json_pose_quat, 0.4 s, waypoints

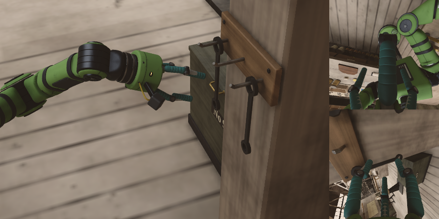R 478 -538 1298, 60 -67 -44, -60 -1 -80, 60. L 349 -25 1429, 0 0 -100, 0 -100 0, 102. Camera -316 -883 1940, 68 36 -64, 43 -90 -4
{"right": {"position": [0.478, -0.538, 1.298], "rotation": [0.069, -0.477, 0.702, -0.525], "gripper": 0.060}, "left": {"position": [0.349, -0.025, 1.429], "rotation": [0.000, -1.000, 0.000, 0.000], "gripper": 0.102}}

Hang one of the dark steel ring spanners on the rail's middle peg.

{"right": {"position": [0.498, -0.536, 1.289], "rotation": [0.073, -0.504, 0.659, -0.553]}}
